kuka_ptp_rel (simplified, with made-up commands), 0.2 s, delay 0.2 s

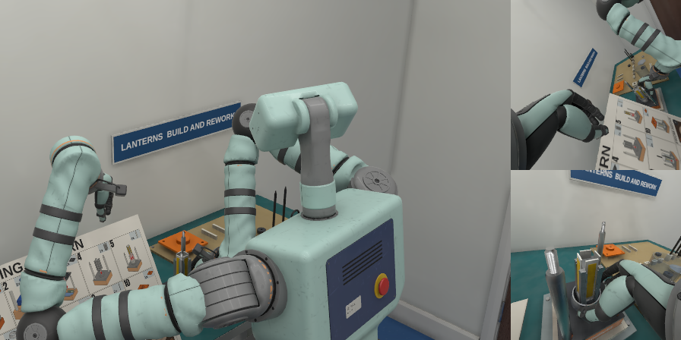R joints 125 21 -128 130 -164 94 5, 435 -45 58, 46 41 -79, 66 -75 -1, 29, tips 12 10 105, 13 66 105, 5 38 53. L joints 60 52 8 123 139 -132 59, 425 200 324, 10 -14 -98, -58 80 -17, 9, tips 13 -29 105, 18 -50 105, 4 -50 106. Torso joints 203. Base. Camera -573 1013 957, 57 -73 -39, -78 -63 5

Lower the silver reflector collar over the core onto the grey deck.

R: PTP_REL {A1 0.02, A2 -0.08, A3 -0.03, A4 0.02, A5 -0.01, A6 0.03, A7 0.09}
R: GRIP(14.0)
L: PTP_REL {A1 0.04, A2 0.05, A3 -0.01, A4 0.05, A5 0.03, A6 0.03, A7 0.05}
L: GRIP(8.4)
